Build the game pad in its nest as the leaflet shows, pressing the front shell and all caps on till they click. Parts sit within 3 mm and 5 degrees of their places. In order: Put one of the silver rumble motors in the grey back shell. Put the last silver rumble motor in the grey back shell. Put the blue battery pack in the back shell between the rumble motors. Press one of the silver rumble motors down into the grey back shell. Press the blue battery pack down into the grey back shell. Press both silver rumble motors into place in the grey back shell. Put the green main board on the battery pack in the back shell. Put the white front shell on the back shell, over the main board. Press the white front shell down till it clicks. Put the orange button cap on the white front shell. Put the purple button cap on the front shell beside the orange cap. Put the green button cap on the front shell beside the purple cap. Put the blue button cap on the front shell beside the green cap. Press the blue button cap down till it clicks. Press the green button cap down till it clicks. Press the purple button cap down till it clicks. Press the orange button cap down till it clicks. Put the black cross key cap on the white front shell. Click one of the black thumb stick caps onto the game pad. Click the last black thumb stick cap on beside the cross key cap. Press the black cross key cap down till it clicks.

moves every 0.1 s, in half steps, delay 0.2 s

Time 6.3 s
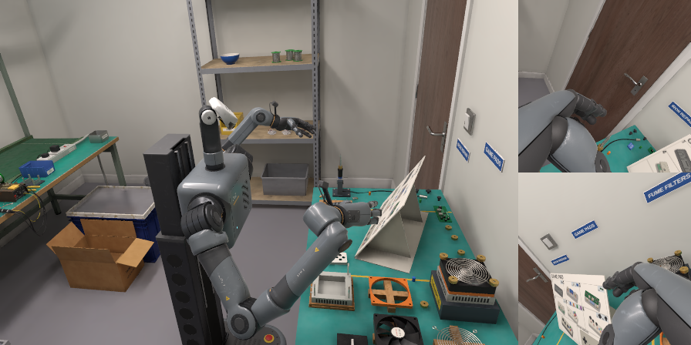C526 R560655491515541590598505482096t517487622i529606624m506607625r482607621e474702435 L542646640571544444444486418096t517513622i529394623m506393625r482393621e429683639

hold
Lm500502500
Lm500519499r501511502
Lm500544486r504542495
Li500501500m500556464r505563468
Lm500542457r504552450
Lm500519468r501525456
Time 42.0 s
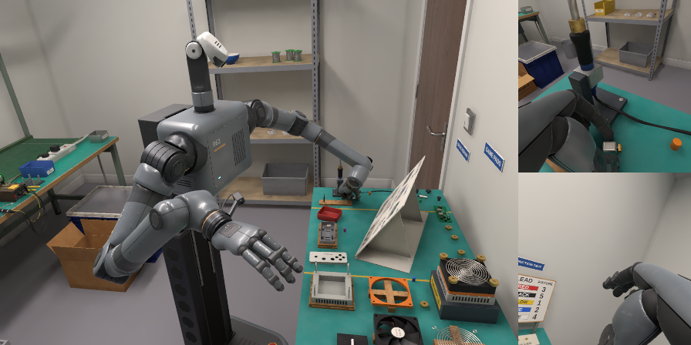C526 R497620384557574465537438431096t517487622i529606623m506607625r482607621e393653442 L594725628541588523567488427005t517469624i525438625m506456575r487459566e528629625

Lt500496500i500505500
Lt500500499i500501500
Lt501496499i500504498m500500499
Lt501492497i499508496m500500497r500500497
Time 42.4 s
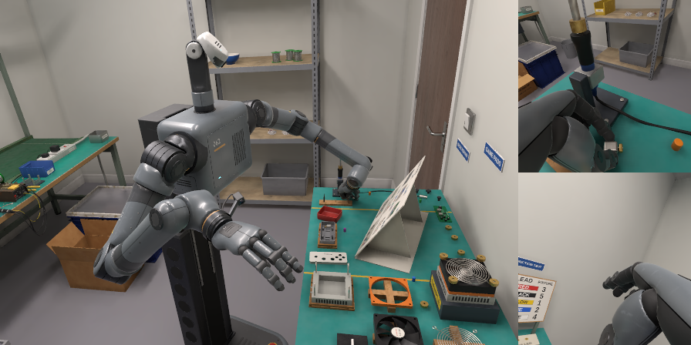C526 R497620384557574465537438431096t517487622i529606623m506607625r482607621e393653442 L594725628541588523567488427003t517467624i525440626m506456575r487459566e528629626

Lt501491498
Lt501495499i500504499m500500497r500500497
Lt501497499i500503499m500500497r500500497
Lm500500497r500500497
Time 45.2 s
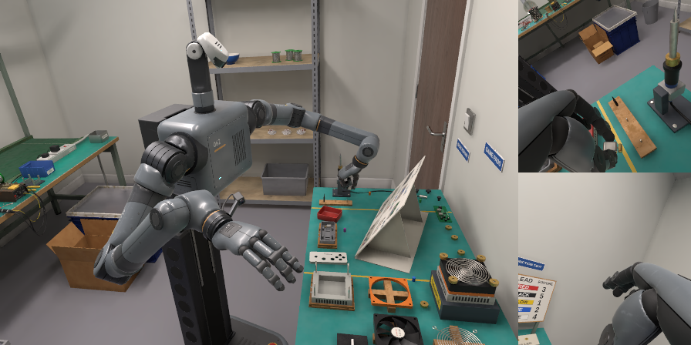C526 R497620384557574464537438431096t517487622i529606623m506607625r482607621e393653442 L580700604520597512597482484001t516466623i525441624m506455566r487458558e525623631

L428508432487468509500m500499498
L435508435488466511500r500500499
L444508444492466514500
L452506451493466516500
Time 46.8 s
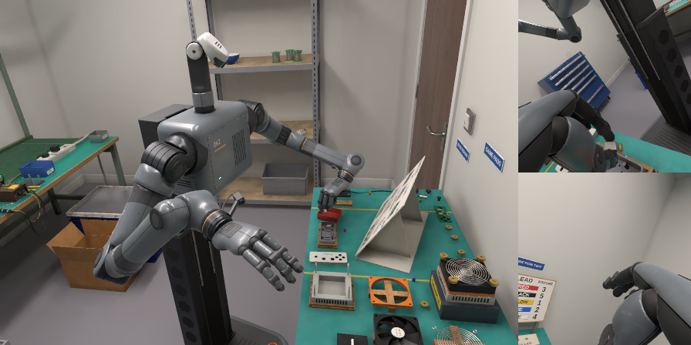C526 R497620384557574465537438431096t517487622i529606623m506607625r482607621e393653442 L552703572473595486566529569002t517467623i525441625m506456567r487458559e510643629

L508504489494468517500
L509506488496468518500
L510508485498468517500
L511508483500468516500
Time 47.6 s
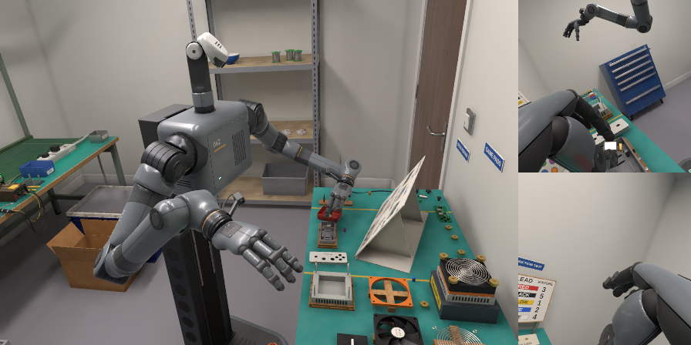C526 R497620384557574464537438431096t517487622i529606623m506607625r482607621e393653442 L556706565460586467518542589002t517467623i525441625m506456567r487458560e505650626

L521518468515474519500
L523520467518478520500
L521518468518484520500t500496499i499505498m500500501
L519518472515488519500
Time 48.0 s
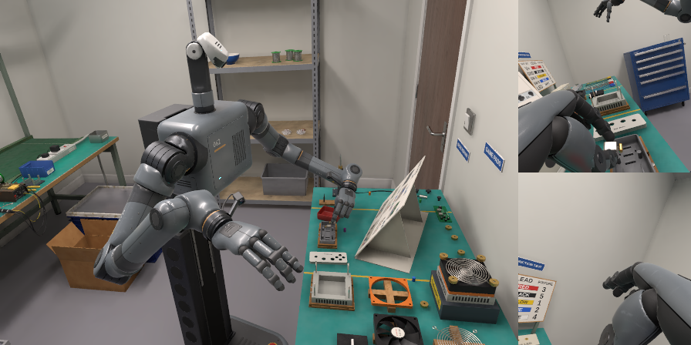C526 R497620384557574464537438431096t517487622i529606623m506607625r482607621e393653442 L561711558453582468493532594002t517467623i525441625m506456567r487458559e508652622

L516514480512492514500i500504499
L511508487508496507500
L505502493504498503500t501496499
hold
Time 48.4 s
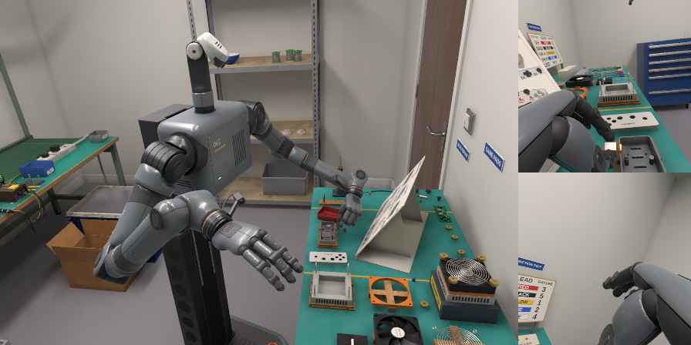C526 R497620384557574464537438431096t517487622i529606623m506607625r482607621e393653442 L564713554447580472485523596002t516467623i525441625m506456568r487458560e513653618

hold
hold
L482502496e483506502
L465504490
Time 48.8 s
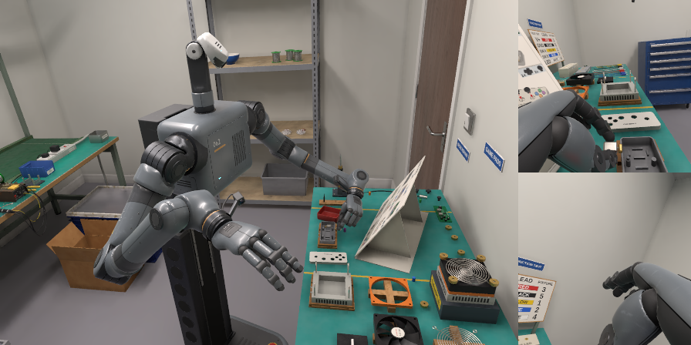C526 R497620384557574464537438431096t517487622i529606623m506607625r482607621e393653442 L563713554447580472485523596002t516467623i525441625m506456568r487458560e513653618

R498500501 L450510484
L449514482
L464520488
L484522493
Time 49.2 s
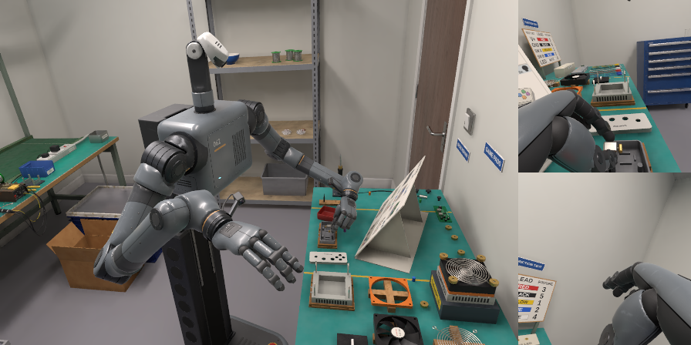C526 R497620384557574464537438431096t517487622i529606623m506607625r482607621e393653442 L554715551447580473485523596002t516467623i525441625m506456568r487458560e506654620

L496516497
hold
hold
hold
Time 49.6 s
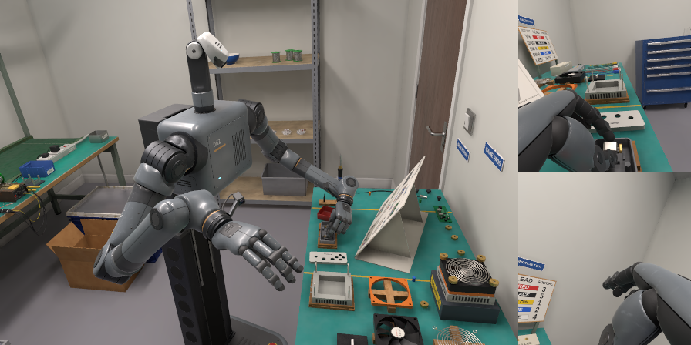C526 R497620384557574465537438431096t517487622i529606623m506607625r482607621e393653442 L552718550447580472485523596002t516467623i525441625m506456568r487458560e505655620

L500506500500498500500
L502512499
L501512497
L499510498
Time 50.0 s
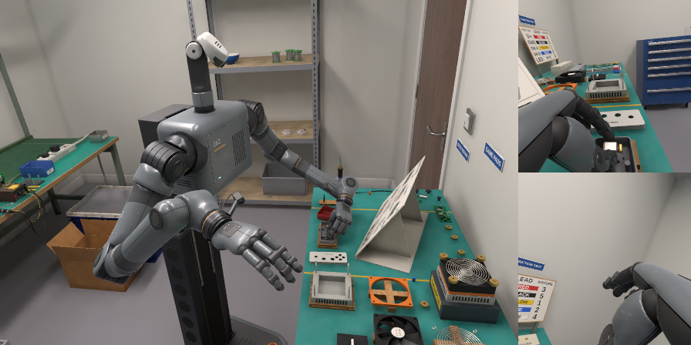C526 R497620384557574464537438431096t517487622i529606623m506607625r482607621e393653442 L552720550447580472484523596002t516467623i525441625m506456568r487458560e505656619

hold
hold
hold
L503500501
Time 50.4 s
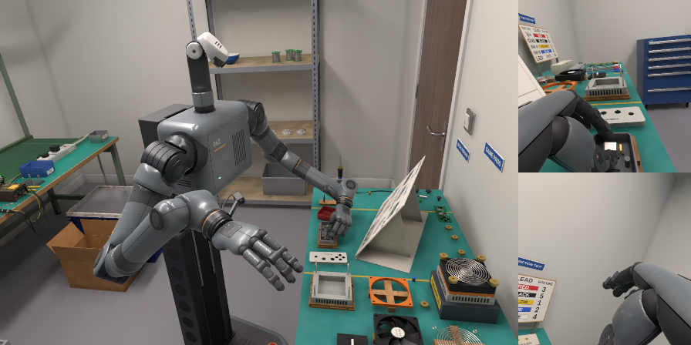C526 R497620384557574464537438431096t517487622i529606623m506607625r482607621e393653442 L552721550447580472484523596002t516467623i525441625m506456568r487458560e505656618

hold
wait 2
Lt501498499i500502499
Lt500501500i500501500
Li500499500
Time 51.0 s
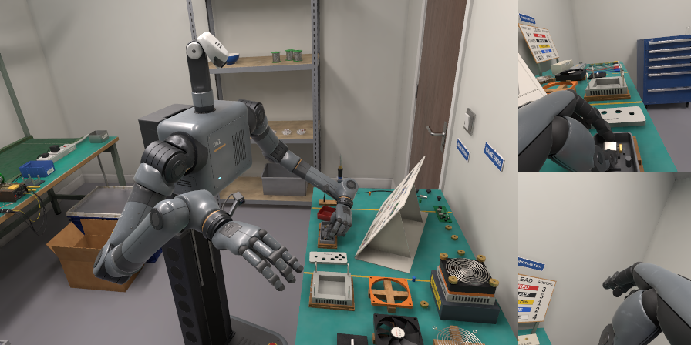C526 R497620384557574464537438431096t517487622i529606623m506607625r482607621e393653442 L552721550447580472484523596002t516467623i525441625m506456568r487458560e505656618

Lt500502500i500498500
Lt500502500i500497500
hold
Lt500502500
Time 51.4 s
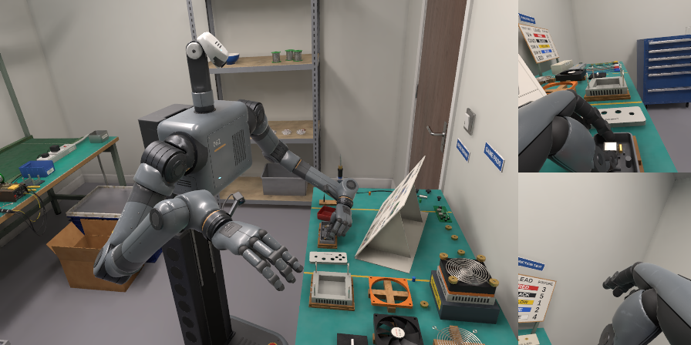C526 R497620384557574464537438431096t517487622i529606623m506607625r482607621e393653442 L552721550447580472484523596004t516468623i525439625m506456568r487458560e505656618

hold
L499490503t500502500
L500472504
L502460508m500500502r500501502
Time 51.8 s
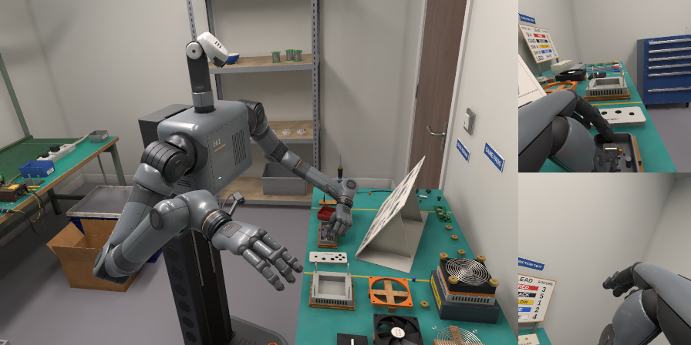C526 R497620384557574464537438431096t517487622i529606623m506607625r482607621e393653442 L552721550447580472484523596006t516469623i525437625m506456568r487458560e505656619

L502460508m500501505r500501505
L501470506m500500505r500501505
Lt500500501m500500504r500500504
Lm500500503r500500503
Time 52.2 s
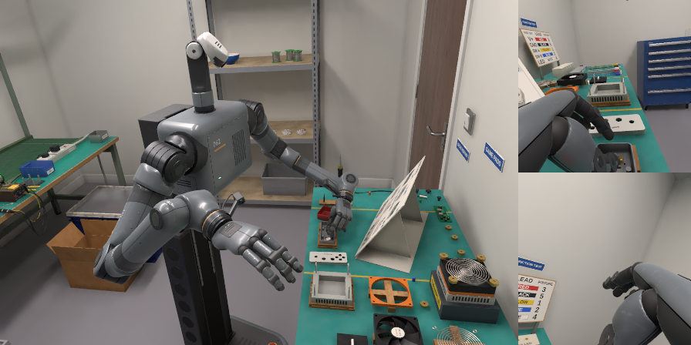C526 R497620384557574464537438431096t517487622i529606623m506607625r482607621e393653442 L553713551447580472484523596007t516471623i525437625m506456572r487460564e504653623

hold
hold
Rm500499500
Rm500485500r501492501
Rm500453486r503463497
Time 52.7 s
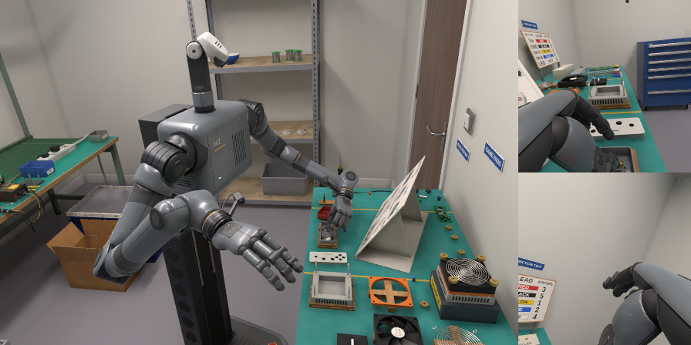C526 R497620384557574465537438431096t517487622i529606623m506607625r482607621e393653442 L553712551447580472484523596007t516471624i525437625m506456575r487460567e504653623

Ri500499500m500445466r505438472
Rm500457454r504446451
Rm500481464r502471455
Rr500493475
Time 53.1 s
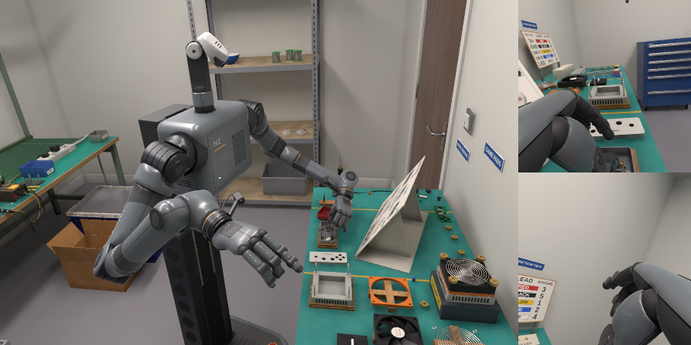C526 R497620384557574464537438431072t517487622i529605624m506547586r487542585e393653442 L553712551447580472484523596007t516471624i525437625m506456575r487460567e504653623

hold
Rr500500494
L504490503499498498500
L512474505499496498500
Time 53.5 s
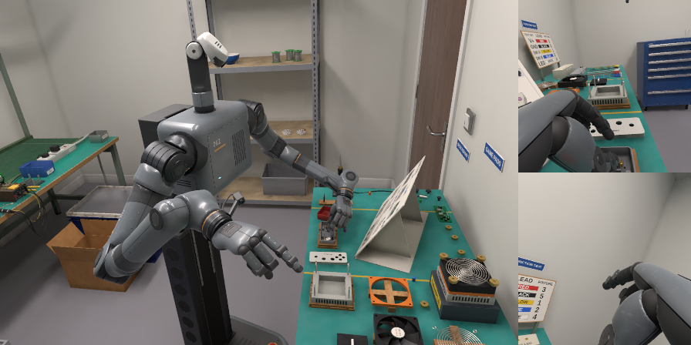C526 R497620384557574464537438431071t517487622i529605624m506544575r487539570e393653442 L553712551447580472484523596007t516471624i525437625m506456575r487460567e504653623

L524452510500492496500e493490516
L535434513500486491500
L538422515498482488500
L545412519497478486500
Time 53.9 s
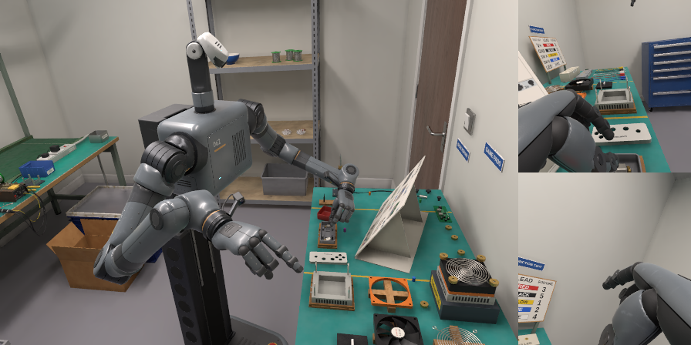C526 R497620384557574465537438431071t517487622i529605624m506544575r487540567e393653442 L557703553452582469479524595007t516471624i525437625m506456575r487460567e503650626

L546410521497476486500
L547408520498476483500
L546410518499476482500e485476522
L546408518500474484500e486478519
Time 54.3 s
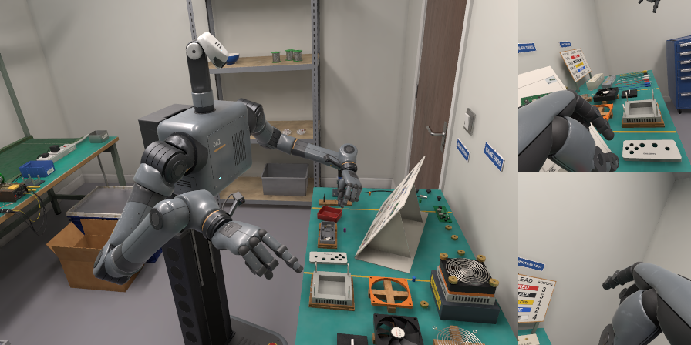C526 R497620384557574464537438431071t517487622i529605624m506544575r487540567e393653442 L569681557471587460466530589007t516471624i525437625m506456575r487460567e499644633

L545408519500474484500
L544408517500476484500
L544410517501478486500
L544408517501480486500
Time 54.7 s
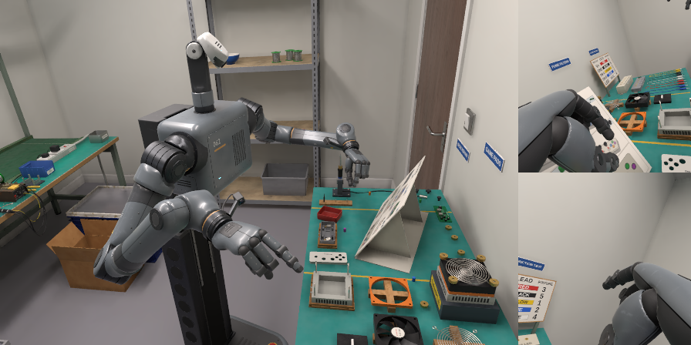C526 R497620384557574464537438431071t517487622i529605624m506544575r487540567e393653442 L579662560489589456454534582007t516471624i525437625m506456575r487460567e497638637

L543408515501480486500
L543406515502480487500e515472510
L543408515504480486500e519468510
L544408514503478485500
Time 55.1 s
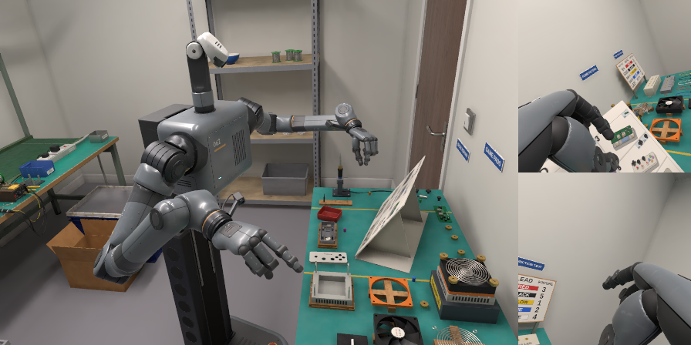C526 R497620384557574464537438431071t517487622i529605624m506544575r487540567e393653442 L588644563502590457446537576007t516471624i525437625m506456575r487460567e500631640

L542414514504480486500
L536424512503484489500
L528442510502488492500
L520460507503490494500
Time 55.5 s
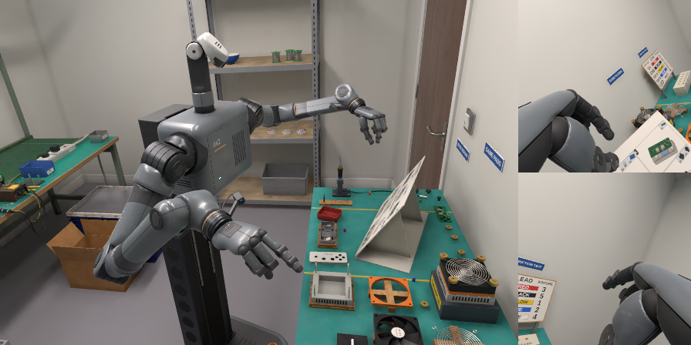C526 R497620384557574464537438431071t517487622i529605624m506544575r487540567e393653442 L598624566518590461440541568007t516471624i525437625m506456575r487460567e505623643

L512478505503494496500
L504492503
hold
L500500500
